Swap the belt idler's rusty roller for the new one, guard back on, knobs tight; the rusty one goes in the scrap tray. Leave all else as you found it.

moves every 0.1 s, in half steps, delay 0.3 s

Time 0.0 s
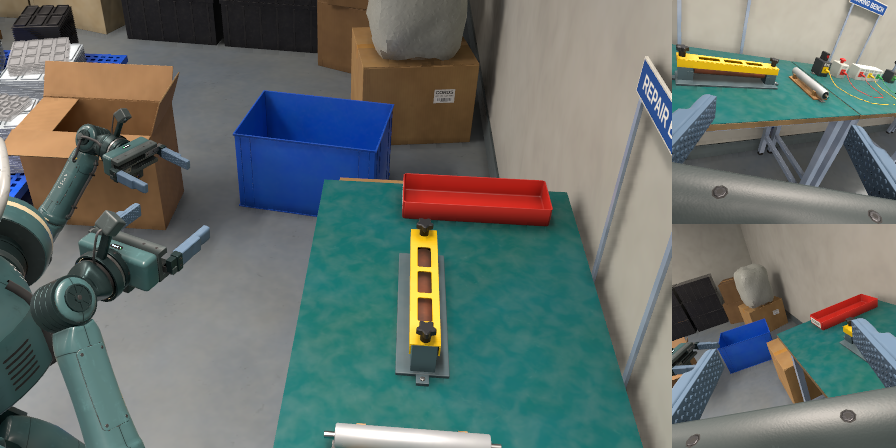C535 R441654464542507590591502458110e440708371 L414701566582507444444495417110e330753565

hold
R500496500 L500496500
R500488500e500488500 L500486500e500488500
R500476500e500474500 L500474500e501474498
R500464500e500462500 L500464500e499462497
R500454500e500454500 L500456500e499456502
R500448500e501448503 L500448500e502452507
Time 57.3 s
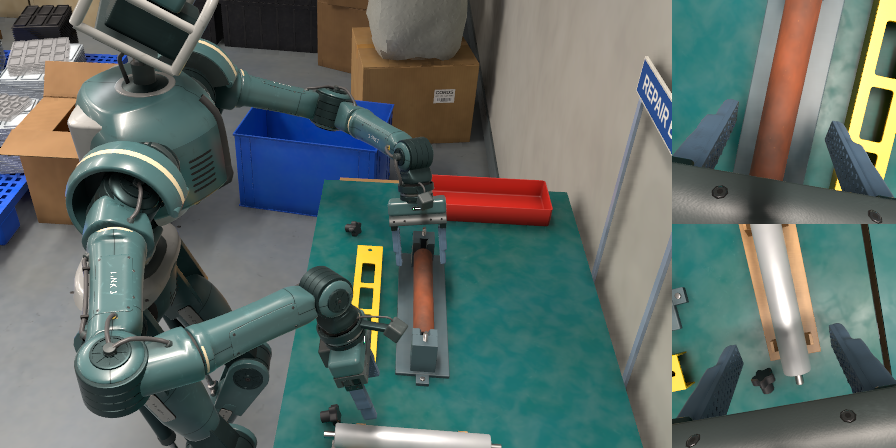C535 R516721441534594497491500400075e433670404 L543729532510592461401514509075e497687616

R550570496e545532518 L501506498
R548568496e542530519 L504528489
R542564496e536530519 L505552479
R533560497e527530518 L507564475
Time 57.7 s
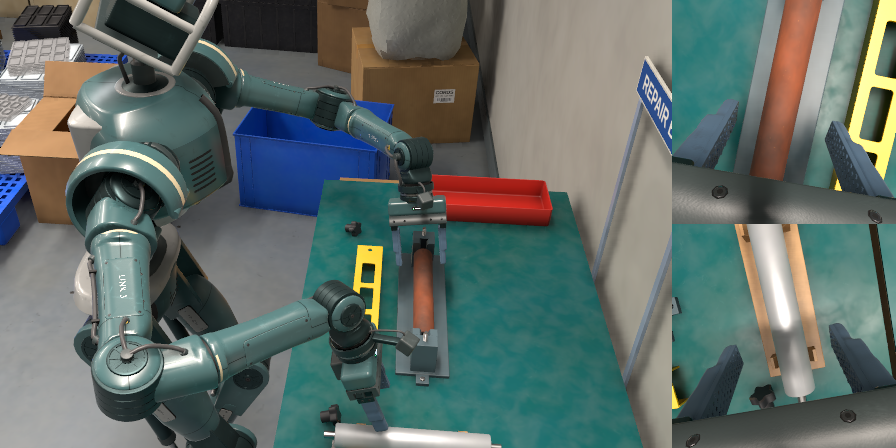C535 R523731441533594497491500400075e441676406 L543729532510592461401514509075e497687616

R524552498e521520514 L507562475
R517542500e515518512 L505552479
R513532498 L502542482
R505518498 L501522490
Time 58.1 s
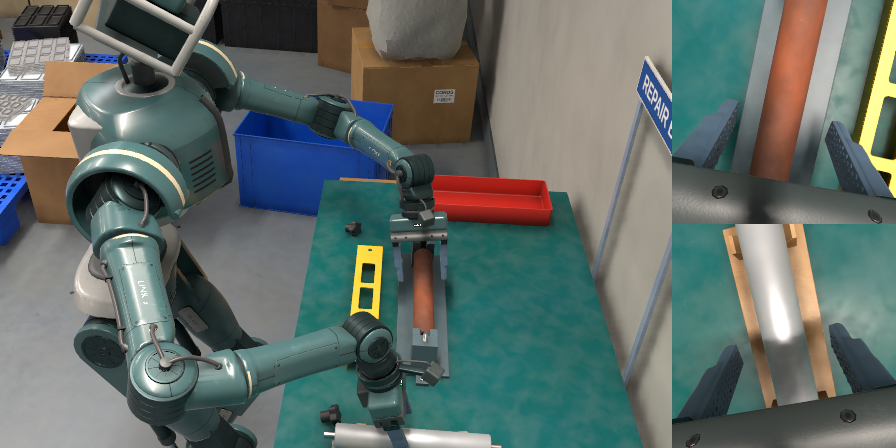C535 R532745440533595497491500400075e447682410 L544740528509592461401514509075e497692610

R500506500 L501508498
hold
R500500500500500500460 L500500500498500499460
R500500500500500500460 L500500500500500500460
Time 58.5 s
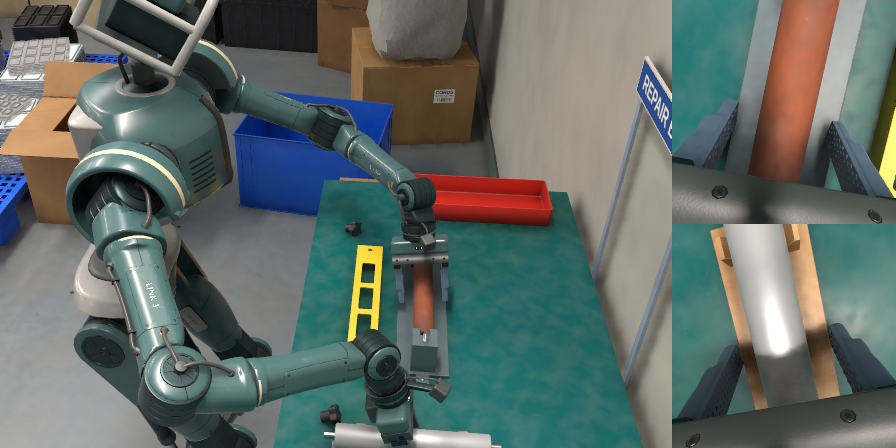C535 R534751440533594497491500400075e448684411 L545748525510592461401514509075e497695607

R500500500500500500460 L500500500500500500460
R500500500500500500460 L501498498500500500460
R500500500500500500460 L500498500500500500460
R500500500500500500460 L500500500500500500460
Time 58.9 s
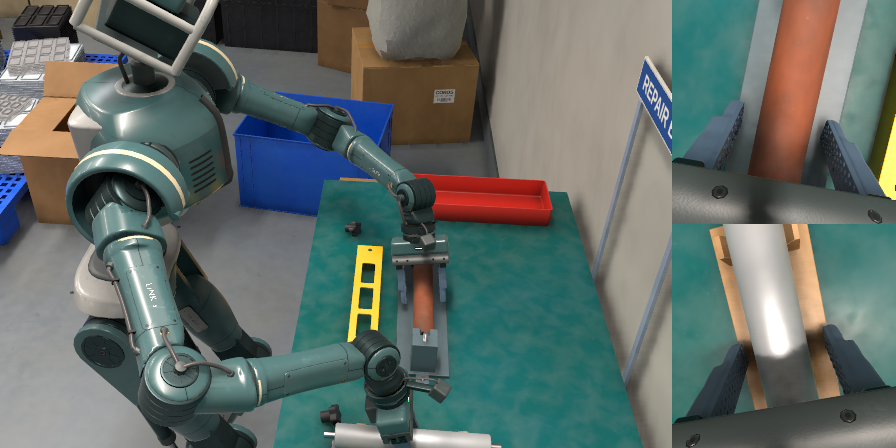C535 R534751440533594497491500400056e448684411 L545748525510592461401514509058e497695607

R501500498500500500490 L500500500500500500490
R501500498500500500490 L500500500500500500490
R501500498500500500490 L500500500500500500490
hold
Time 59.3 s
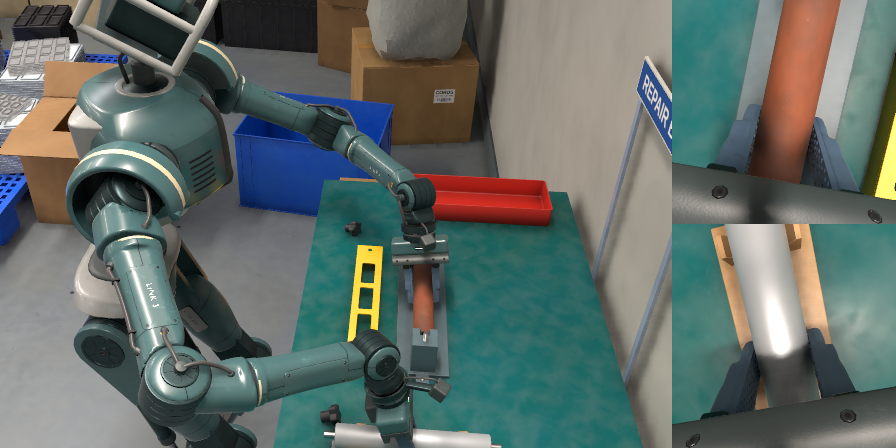C535 R534751440533594497491500400039e448684412 L545748525510591461401514509039e497695607

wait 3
R500474500 L500474500
R500448500 L500446500
R504422501 L501418498498498499500
R501412504499496497500 L501410504498494499500
R503402510498490499500 L509408518497484501500
R503402520500484500500 L517418536497476503500
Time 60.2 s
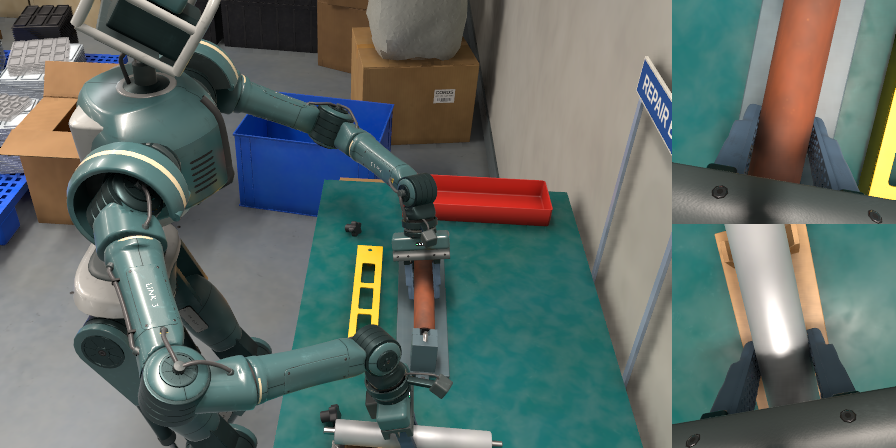C535 R534745440532595497491500400039e448681410 L545741525510592461401514509039e498691609

R508424543501474498500 L524448557497468503500
R508458562500466500500 L531482575497464501500
R510484574500464500500 L535498582497462503500
R511492576501464498500 L536498583497462503500
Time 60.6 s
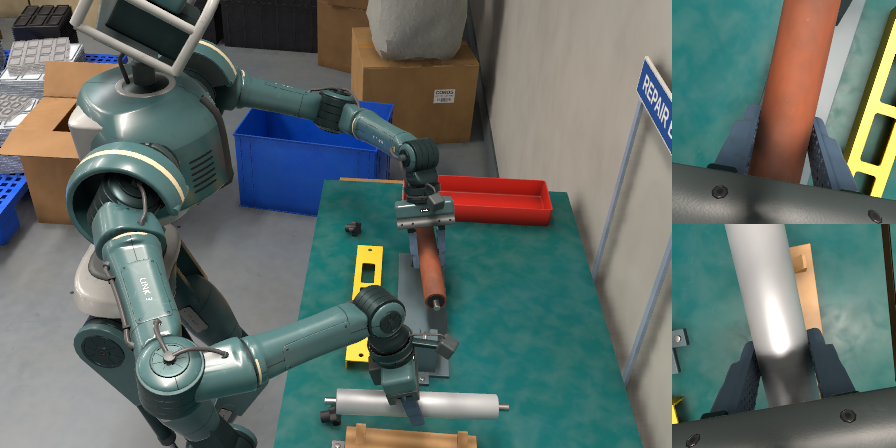C535 R535725443533594500501499400039e450676410 L548723530514591461401513494039e499684615

R509498575502464501500 L536498583499462502500
R509496575502464501500 L535498582499464502500
R509496575500464500500e539504527 L532498583497464503500
R509496575501462498500e541502529 L533498586497462503500
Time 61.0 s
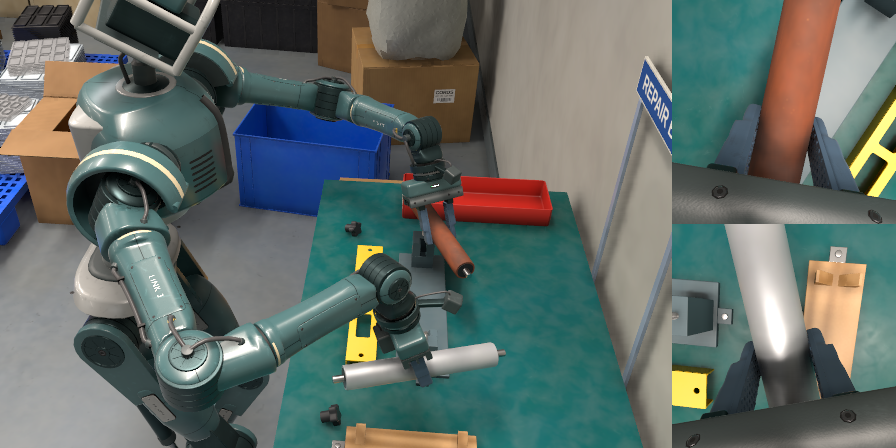C535 R537722459532594509528499404039e457678414 L556723548523591465407510466039e495684625

R509496575501464498500e540504531 L534498584497462501500
R509496575501464498500e541504534 L535496582497462501500
R509496575500464500500 L534496584497462503500
R507496575500464500500 L533498586499462504500
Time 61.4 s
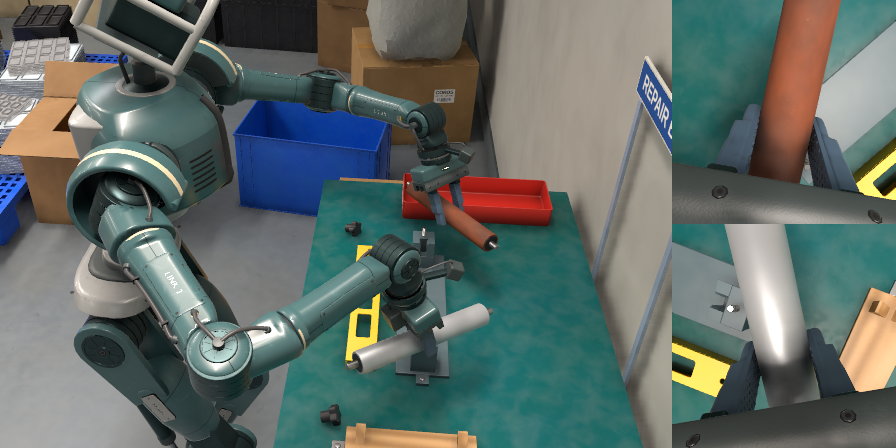C535 R539722475527595517554500416039e466680421 L563724566529591471420507441039e491683633

R508494573501464498500 L532498583499464502500
R508496573503464499500 L532496583497462501500
R507496575502464501500 L532496583497462501500
R507496575500464500500 L532498583497462501500
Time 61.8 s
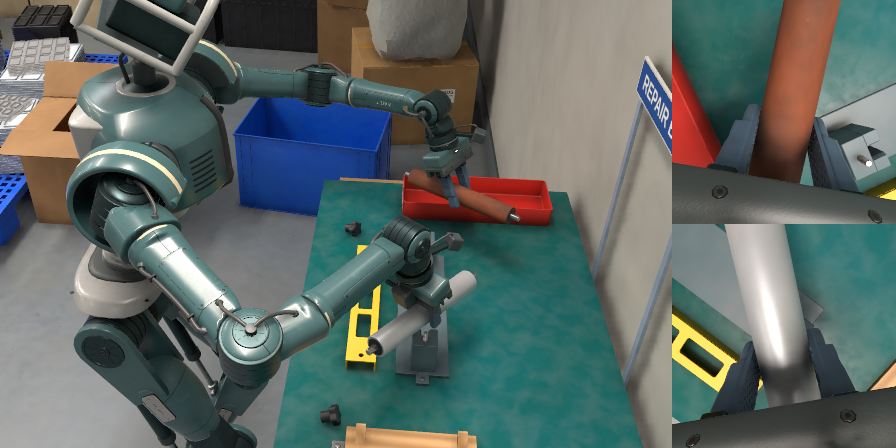C535 R541722492522595524575500434039e475681429 L571724584534591479440504420039e489682637

R506496572500464500500 L532498583497464501500
R506496572500464500500 L532498583499462504500
R507498570501464498500 L528506576499466504500
R507502570503464499500 L523518566499470502500
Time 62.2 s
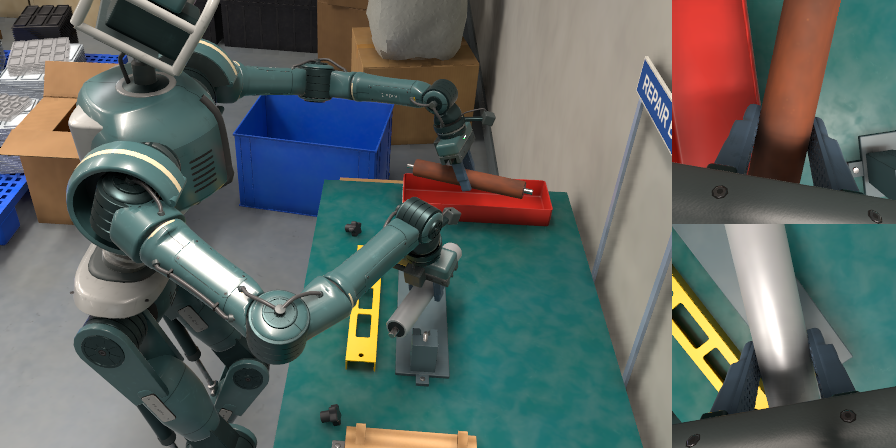C535 R543723508514595529590500457039e483681441 L578725602538592487465502406039e488681638

R505518557502472501500 L514538543498480499500
R504534542500480500500 L507552524500490500500
R501542522501488498500 L501552509500496500500
R498536506 L498540499
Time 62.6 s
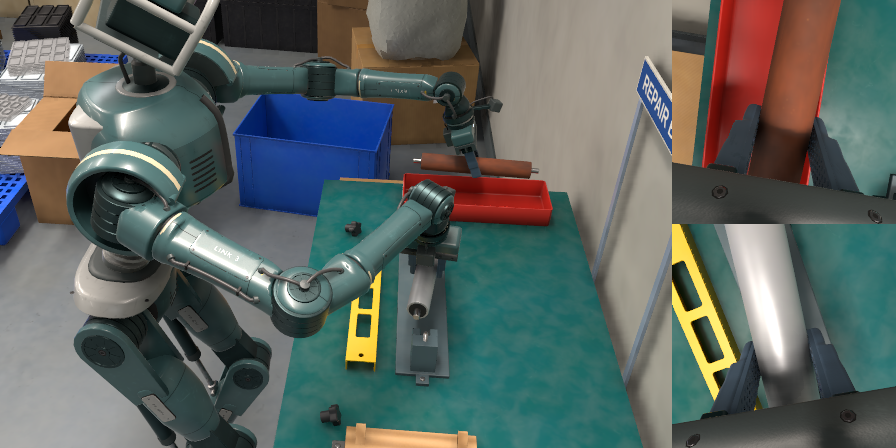C535 R545724523505595532599500483039e490681454 L585728618538592496489500401039e490681636

R498518499 L497520497
R498504499
R500496500500500500500
R498494499
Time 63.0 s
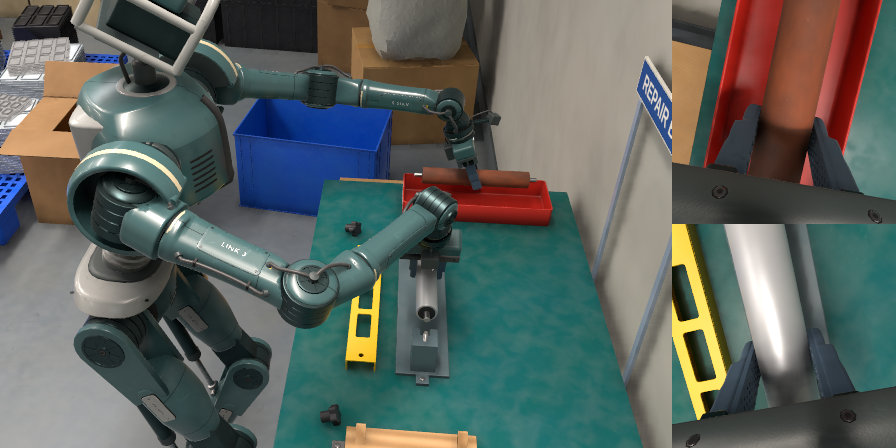C535 R545733528503594533600500491039e490684457 L585740620538593496492499400039e490684634

hold
hold
hold
R498494499 L498492499
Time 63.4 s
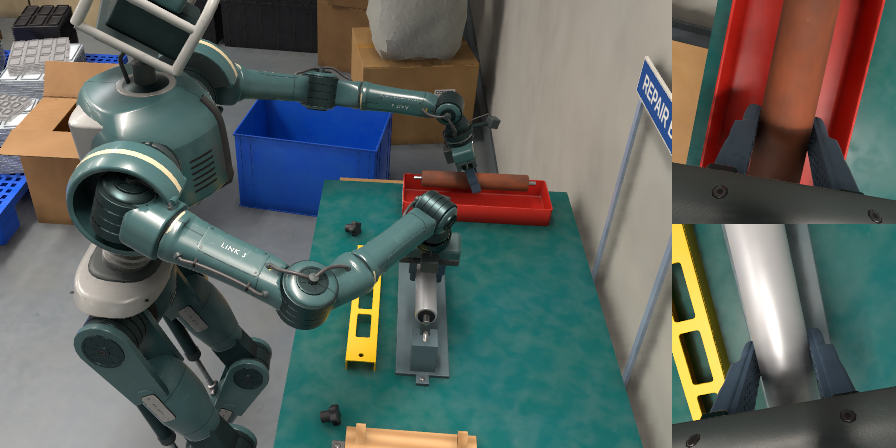C535 R545733528503595533600500491039e490684457 L585740620538593496492499400039e490684634

hold
hold
hold
R499504497 L500512500
R499514497 L500528500501500498500
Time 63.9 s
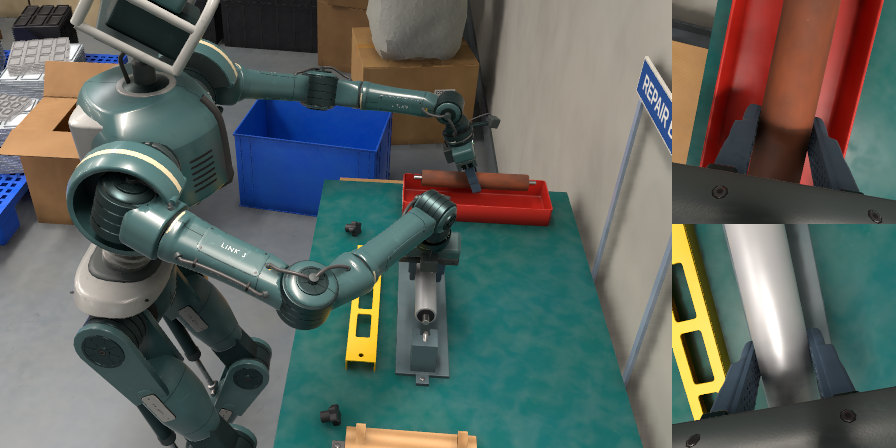C535 R545733528503595533600500491039e490684457 L585740620538593496492499400039e490684634

R498520499 L498536499
R497520501 L498534499
R498522499 L496532499502500501500
R498526499 L498526499
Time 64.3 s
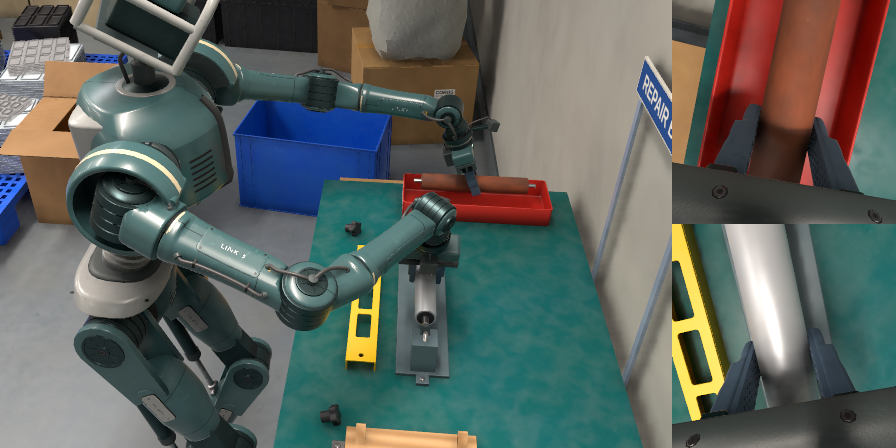C535 R545736528503595532600500491039e489686457 L585744620538592497492500400039e490686633

R498528499 L498520499
R499528497 L498516499
R498524499 L498506499
R498516499
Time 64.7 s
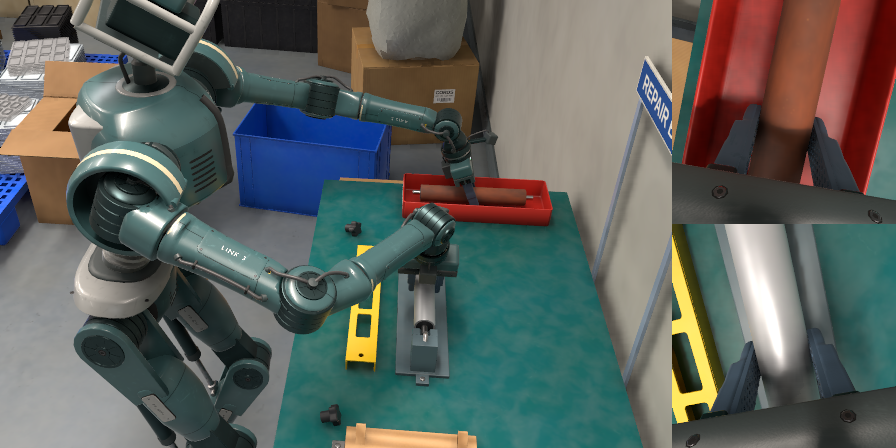C535 R545742528503595533600500491040e488688458 L585752620538592497492500400039e491689630

R498508499
R500500500
hold
hold
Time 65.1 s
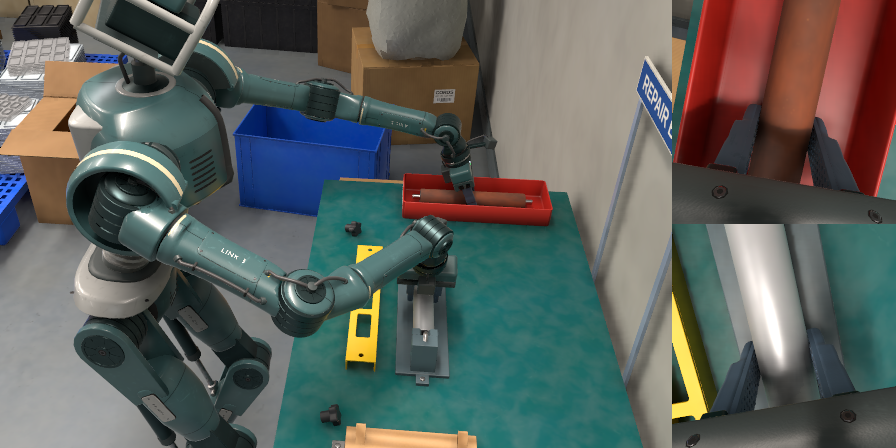C535 R545747528503594533600500491040e488690459 L585753620538592497492500400039e491689630

L498496499
hold
L500496500
hold
L498496499
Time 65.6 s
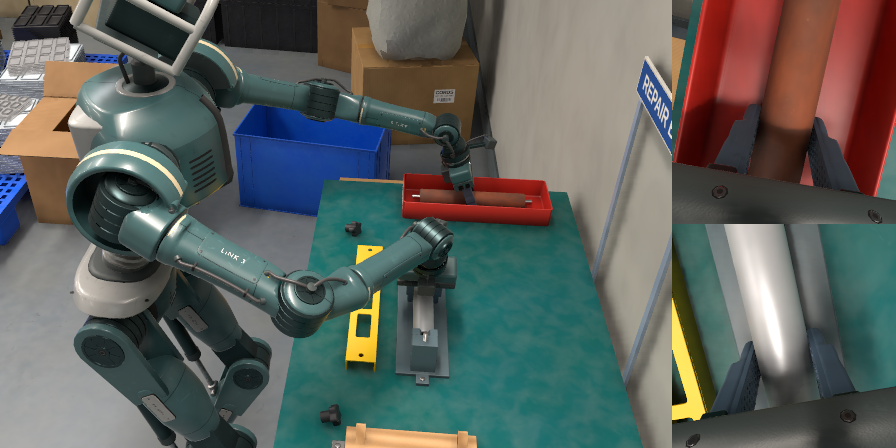C535 R545747528503594533600500491039e488690459 L585753620538592497492500400039e491689630

hold
hold
hold
R500502500500500500523 L500500500500500500519
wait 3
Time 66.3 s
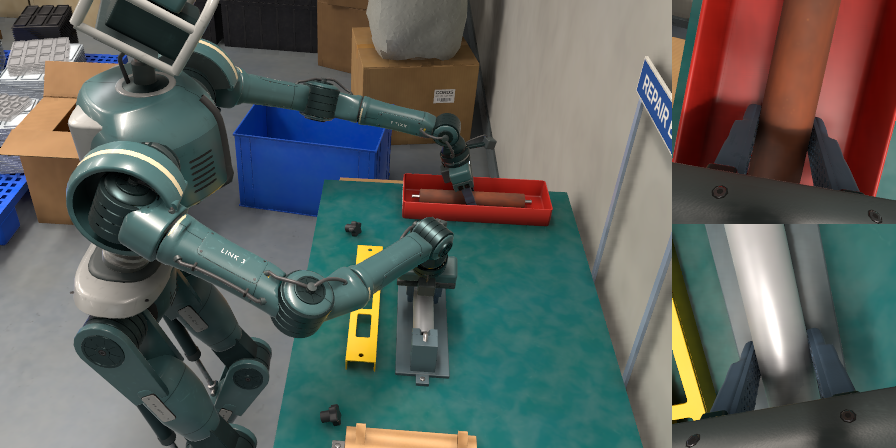C535 R545747528503594533600500491039e488690459 L585753620538592497492500400039e491689630

hold
R498500499
R499494497 L497494501
R500468489 L489470502
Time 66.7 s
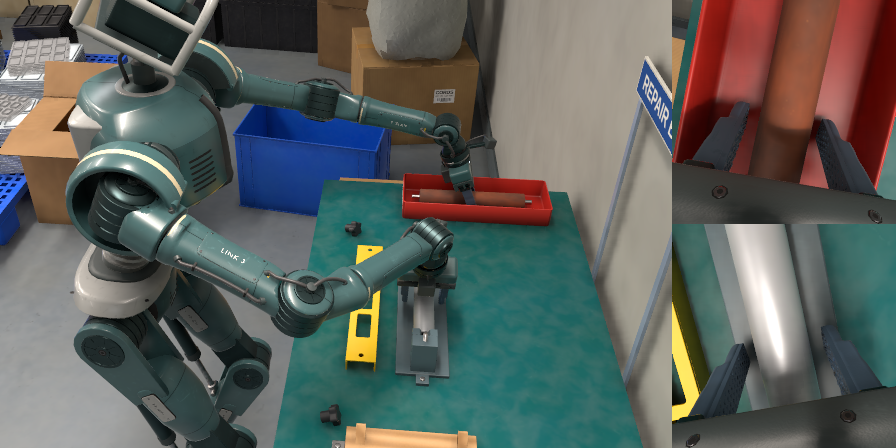C535 R545748528503594533600500491062e488691459 L585753620538592497492500400058e491689630

R496440482500500500523 L478440503
R480422474 L465416503
R460426475 L452410498
R430456488 L434422487
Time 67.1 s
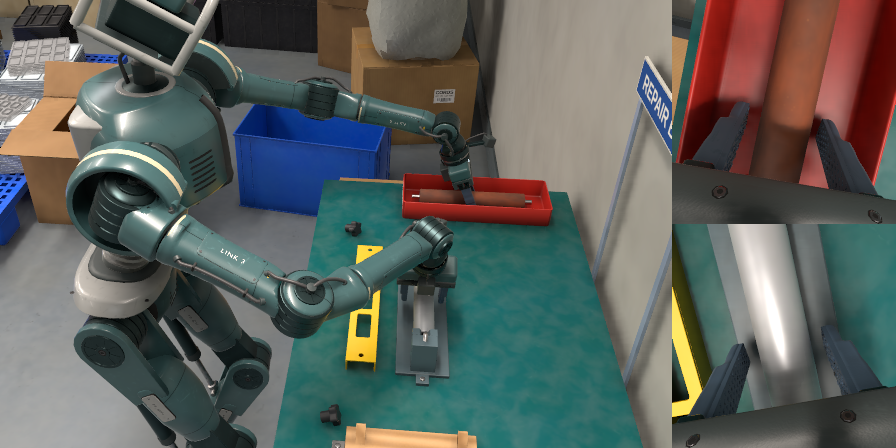C535 R545743526503594533600500491063e488688456 L583749620538592497492500400058e488687635

R406488501 L419442476499500502500
R400504507 L407468463501500504500
R413508507 L403486457501500504500
R439518506 L405496456501500504500
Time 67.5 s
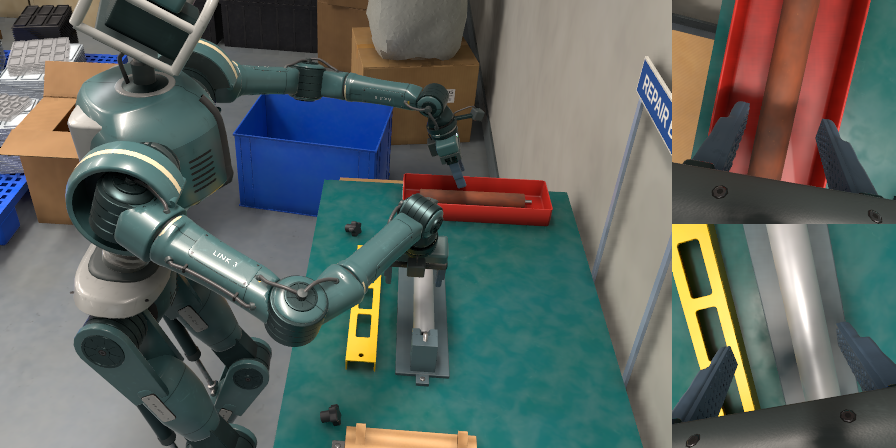C535 R533731523503594533600500491085e484686444 L571731618538592498492501400058e479682649

R467522503 L414498461500500506500
R487516502 L433500468
L455500478
L477502488
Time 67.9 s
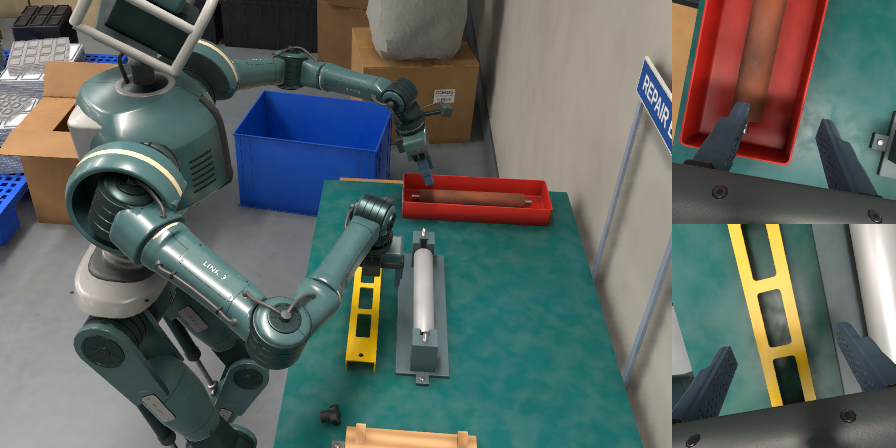C535 R517734524503594533600500491085e479689439 L550728610536593499492501400058e470680656

R500500500 L492502497
hold
hold
hold
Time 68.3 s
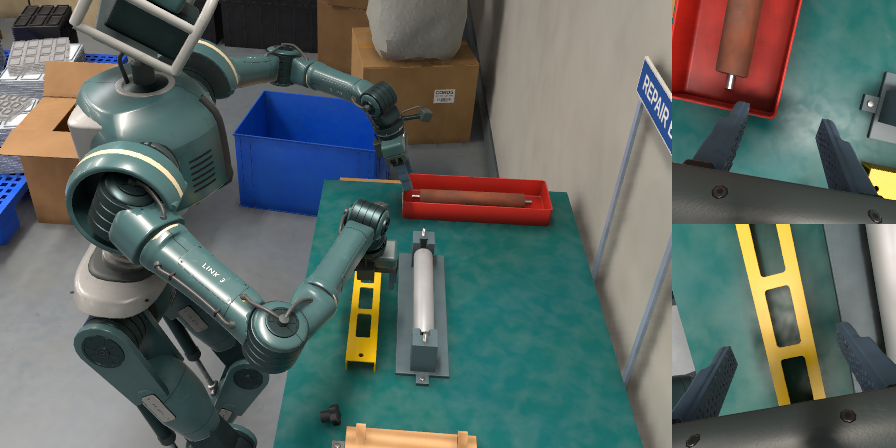C535 R516735524503594533600500491085e479689439 L542728606535594498492501400058e468680657

hold
R502502501 L503500499
hold
R500502500
L500502500
hold
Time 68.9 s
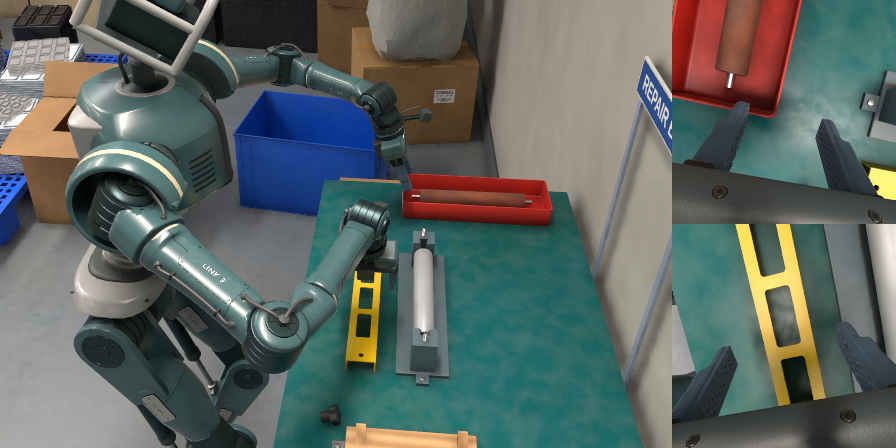C535 R516735524503594533600500491085e479689439 L542728606534594498492501400058e468680657

hold
R500516506
R501542515
R501560522501498498500
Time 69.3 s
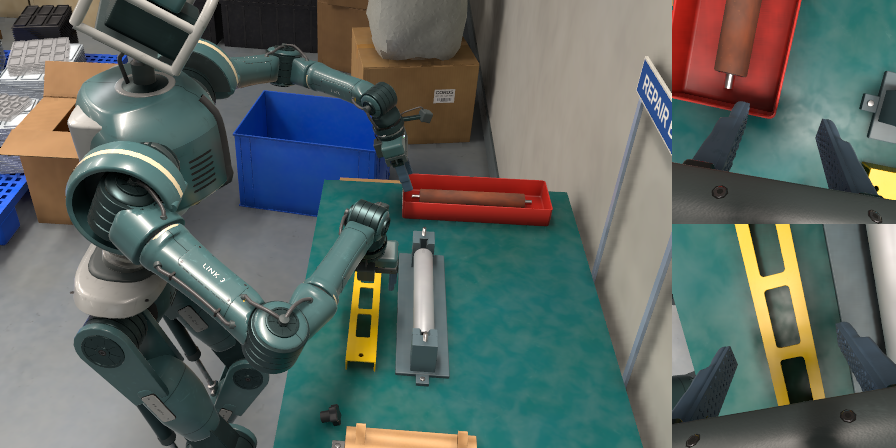C535 R516735524503594533600500491085e479689439 L542728606534594498492501400058e468680657

R501562522
R500554519
R501546515
R500532511
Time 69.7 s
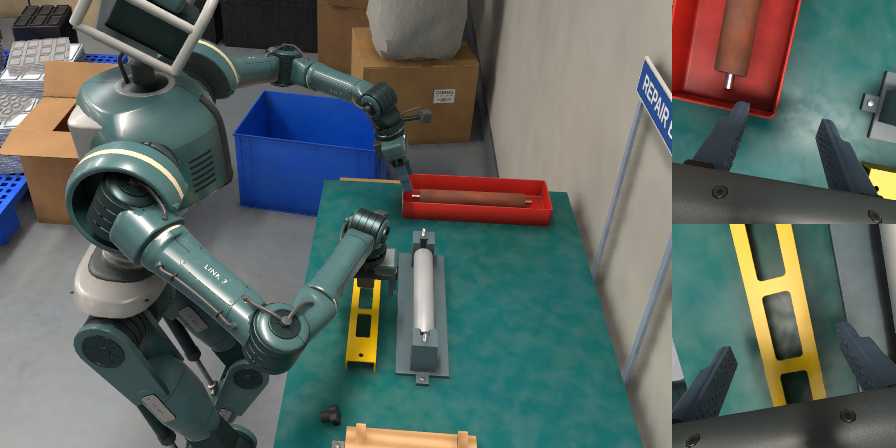C535 R516745527503594533600500492085e479694443 L542728606534594498492501400058e468680657

hold
hold
R500500500500500500460
R500500500500500500460
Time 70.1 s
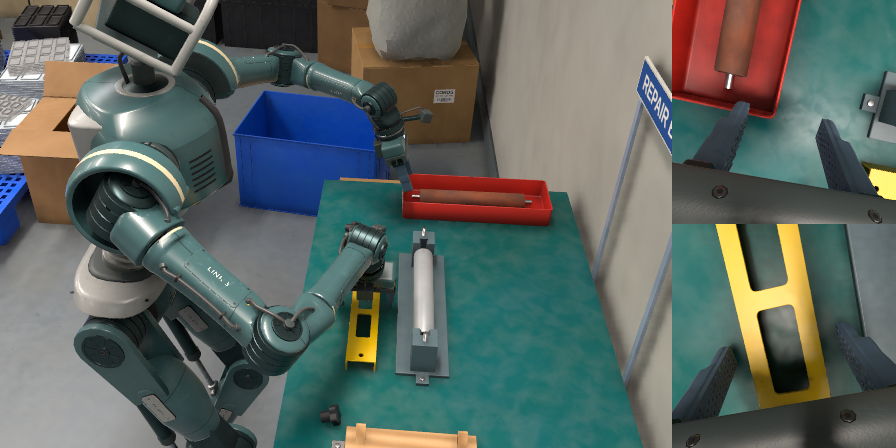C535 R517753530503594533600499492085e479697446 L542728606534594498492501400058e468680657

R500500500500500500460
R500500500500500500460
R500500500500500500460
R500500500500500500460
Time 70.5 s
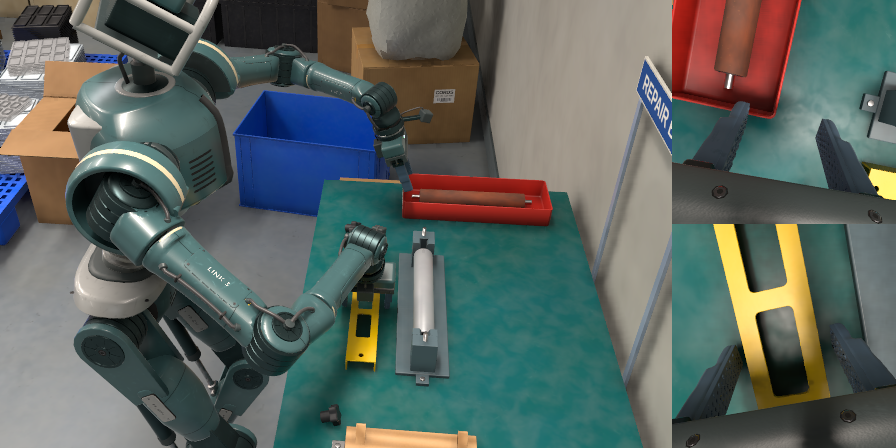C535 R517753530503594533600499492067e479697446 L542728605534594498492501400058e468680657

R500500500500500500490
R500500500500500500490
R500500500500500500490
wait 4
R502476501
R502448501
R503420503
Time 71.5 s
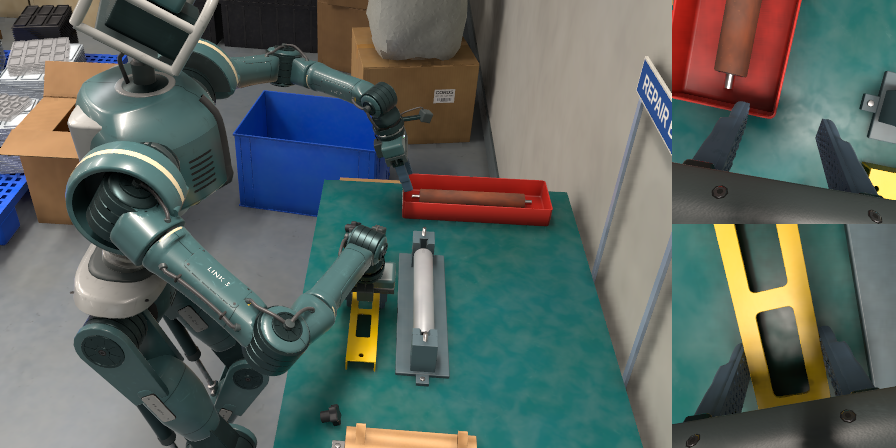C535 R517753530503594533600499492056e479697446 L542728606534594498492501400058e468680657

R504406501
R515400499
R533408497
R561434494502500501500
